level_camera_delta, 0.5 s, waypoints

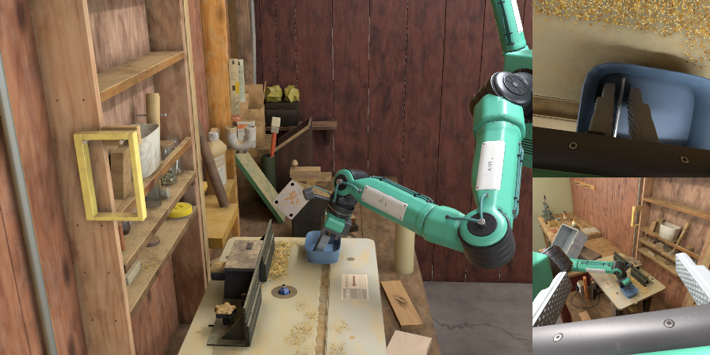R 628 58 1904, -64 9 -76, -76 -22 62, 110. L 103 688 1396, -42 91 5, 13 1 99, 15. Camera 1069, -1 32 95, 100 5 0

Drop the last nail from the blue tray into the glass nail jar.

R500500500 L501500500500500500485
